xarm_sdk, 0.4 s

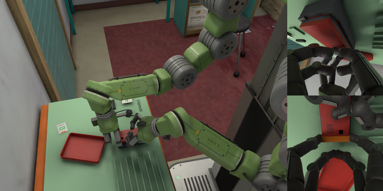R 469 -69 874, -9 0 -100, -4 100 0, 47, tips 18 -29 146, 18 33 146, -18 5 145, -18 -3 146. L 404 -66 884, 56 -43 -71, 40 89 -22, 0, tips 0 0 146, 18 -11 108, -18 -11 109, -18 11 109. Base. Camera 434 463 1664, -11 -67 -73, -98 18 -2
right.set_servo_cartesian([469.1, -69.1, 874.0, 179.8, -5.3, -177.6])
right.set_gripper_position(314)
right.move_thumb(18.5, -29.5, 145.8)
right.move_index(18.4, 33.1, 146.0)
right.move_middle(-18.4, 5.5, 145.1)
right.move_ring(-18.4, -3.2, 145.6)
left.set_servo_cartesian([404.5, -66.0, 884.4, -163.0, 42.1, 167.1])
left.set_gripper_position(0)
left.move_thumb(-0.4, -0.4, 146.4)
left.move_index(18.4, -11.2, 108.0)
left.move_middle(-18.4, -11.3, 108.6)
left.move_ring(-18.4, 11.2, 108.5)
base.move(0.0, 0.0, 0.0)

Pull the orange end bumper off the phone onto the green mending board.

right.set_servo_cartesian([470.2, -69.0, 879.5, 179.9, -5.4, -177.7])
right.set_gripper_position(213)
right.move_thumb(18.5, 9.2, 126.5)
right.move_index(18.4, -21.2, 116.1)
right.move_middle(-18.4, -40.4, 105.1)
right.move_ring(-18.4, 42.8, 102.4)
left.set_servo_cartesian([403.7, -64.3, 868.5, -164.1, 40.5, 166.4])
left.set_gripper_position(84)
left.move_thumb(7.5, 16.7, 154.4)
left.move_index(18.4, -11.1, 107.9)
left.move_middle(-18.4, -11.4, 108.5)
left.move_ring(-18.4, 11.3, 108.5)
base.move(0.1, 0.0, 0.0)
